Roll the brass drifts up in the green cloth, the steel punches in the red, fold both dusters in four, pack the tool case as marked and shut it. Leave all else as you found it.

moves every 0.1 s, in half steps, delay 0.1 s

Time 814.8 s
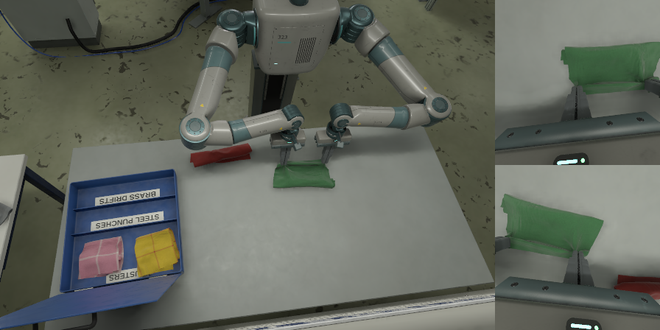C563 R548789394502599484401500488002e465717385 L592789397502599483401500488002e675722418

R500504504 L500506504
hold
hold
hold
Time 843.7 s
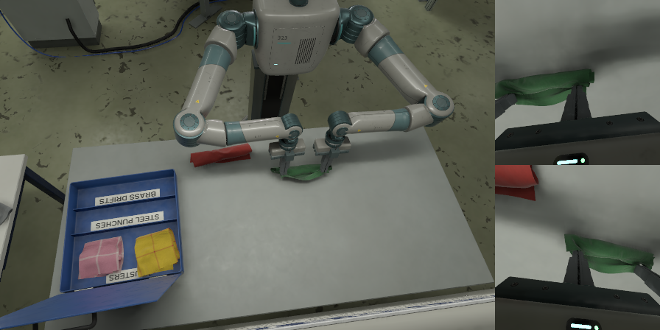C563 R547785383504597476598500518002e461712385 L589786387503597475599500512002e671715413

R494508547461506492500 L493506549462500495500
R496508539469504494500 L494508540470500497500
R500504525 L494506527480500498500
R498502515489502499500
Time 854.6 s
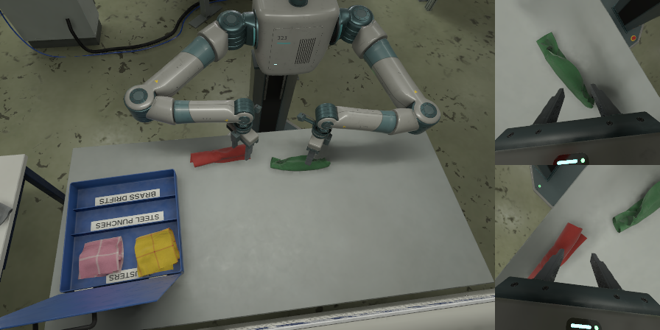C563 R501779401499600497564499423067e418710410 L575780397503600497536501593067e658717406

R432496510503546499500 L480502491503452504500
R432496510503546499506 L481502489503452504505
R432496510501544498500 L480500491501452503500
R435498510501544498500 L481500489501452503500
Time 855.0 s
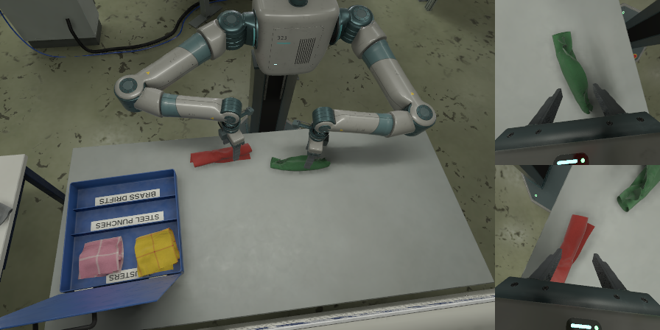C563 R490779402499600499544499410078e408709420 L572780395501600499511500599078e655719405

R442498509501538498500 L483500493501458503500
R455498507503530499500 L487500495501468503500
R472498505 L494500499502480501500
R486498504502510501503 L498500499500490500503
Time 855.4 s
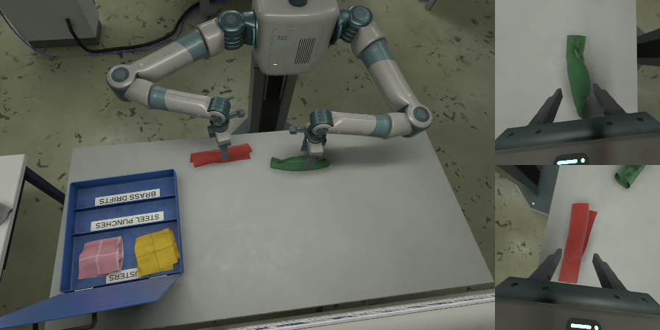C563 R482779403500600500527500404078e402708429 L569780394500600500492500600078e653720404

R496498503500504500500
hold
hold
hold
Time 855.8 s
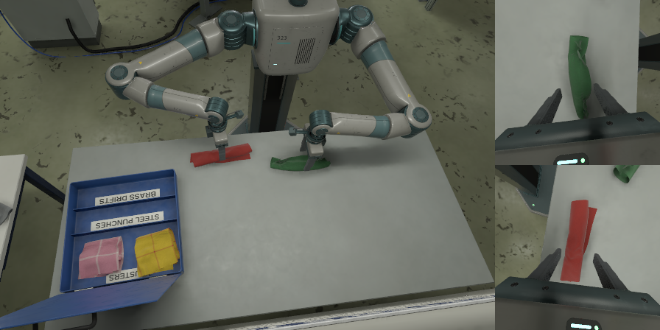C563 R481779403500600500525500403081e401708430 L569780394501600500490500599081e653720404

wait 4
R505498503 L503498502
hold
hold
L503498502
hold
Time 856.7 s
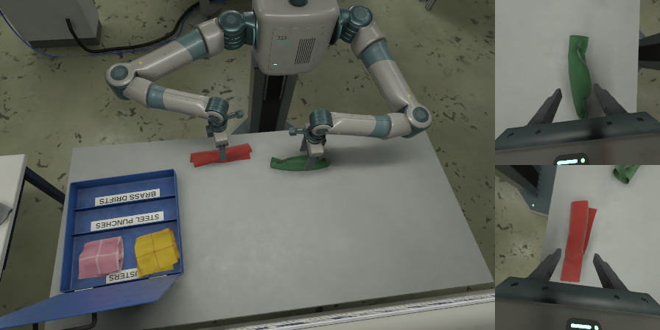C563 R482779403500600500526500403081e402708430 L570780394501600500490500599081e653720404

hold
R501506503 L502506501500498500497
R501516503 L502514501
R501528503 L502526501
R501538503 L503534499499498502496
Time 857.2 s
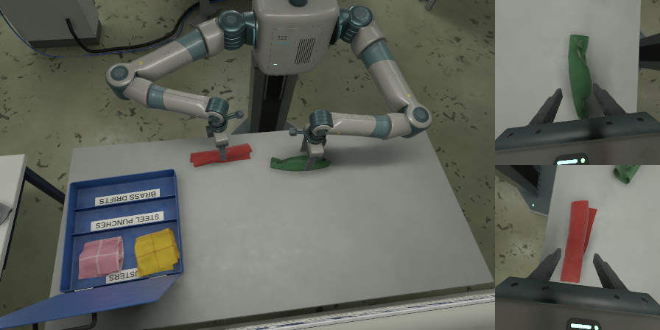C563 R482780403500600500526500403081e402709430 L570782394501600500489500599078e653721405

R500546504 L503542499
R500548504 L503544499
R502550505e504516497 L501544498
R502548505 L501544498500498500496
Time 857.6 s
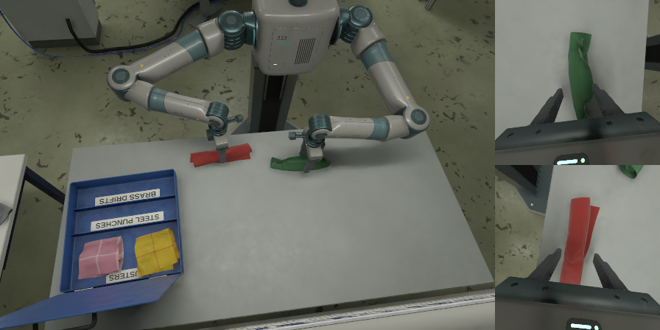C563 R482787403500600500526500403081e402712430 L570788393500600500489500599074e654725406

R500542504 L501538498
R501532503 L503530499
hold
hold
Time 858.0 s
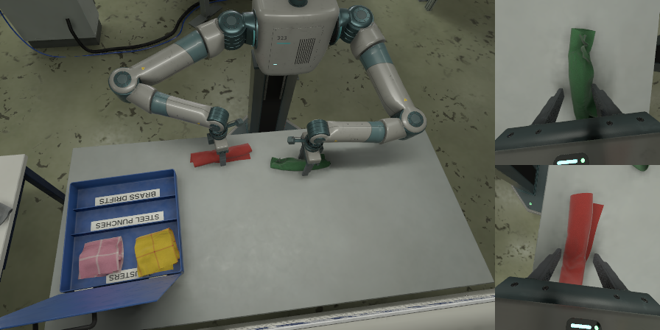C563 R482794403500600500526500403081e402714430 L570794393500600500488500599070e654729407

R501502503
hold
hold
hold
R502498501500500500493 L501498503499500502493
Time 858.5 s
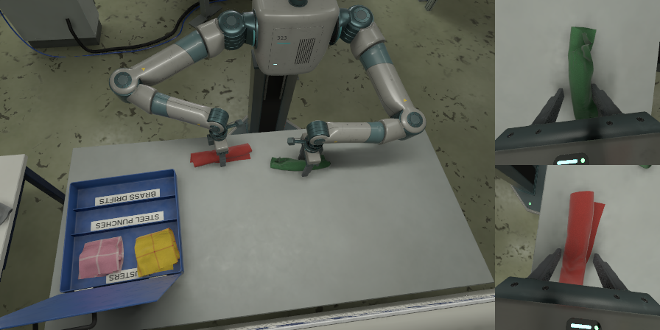C563 R481795404500600500526500403081e402714430 L570794393500600500488500599070e654729407

hold
R503498502500500500494
L502498501500500500500
R503498504500500500493 L502498501500500500493
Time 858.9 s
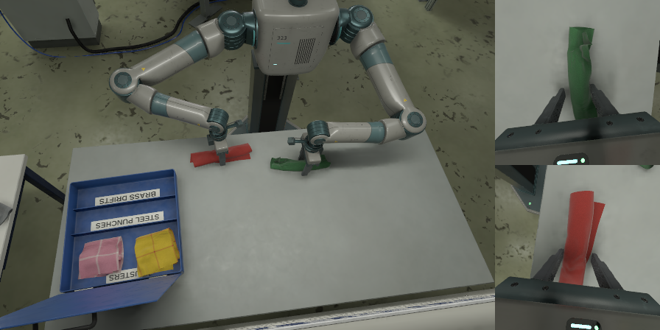C563 R482795403500600500526500403070e402714430 L570794393499600500488500599063e654729407

R501498503
R501498503500498500497
R501498503499500502493 L501498503500500500493
R501498503499500502493
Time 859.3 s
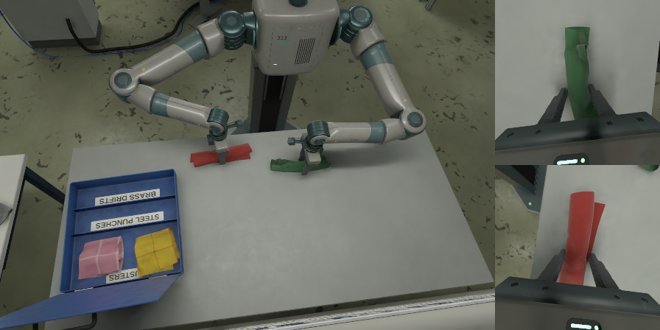C563 R482795404500600500526500403056e402714430 L570794393500600500488500599049e654729407

R502498501500500500495 L501500503500500500497
hold
hold
hold
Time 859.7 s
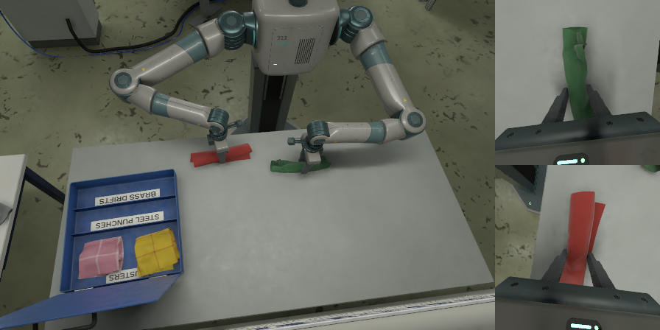C563 R481795404500600500526500403051e402714430 L570794393500600500488500599046e654729407

R501498503499500502493 L501498503500500500495
hold
R503498504500500500497
R503498502500500500500
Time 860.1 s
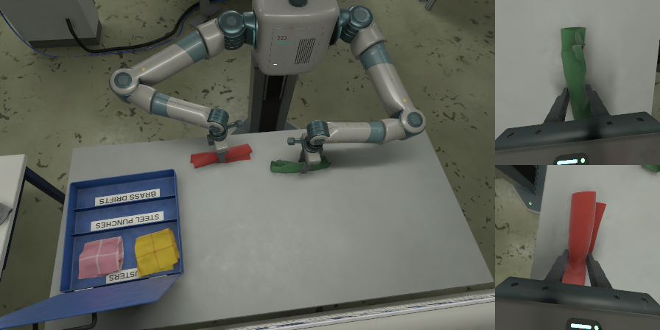C563 R481795404500600500526500403041e402714430 L570794393500600500488500599042e654729407

R502496501500500500495 L502498501500500500493
hold
hold
R501498503500500500493
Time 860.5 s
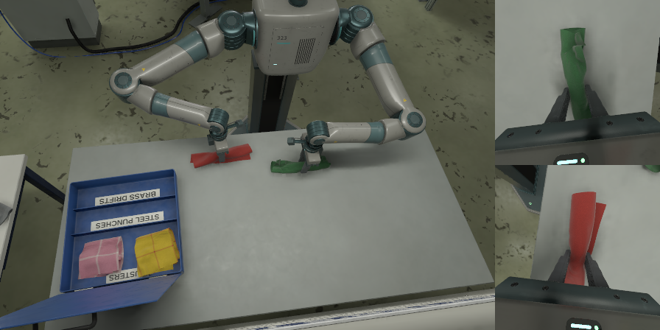C563 R482795404500600500526500403036e402714430 L570794393500600500488500599039e654729407

L502498501500500500493
R501500503500500500493 L502498501500500500504
L501498503497500501500
hold
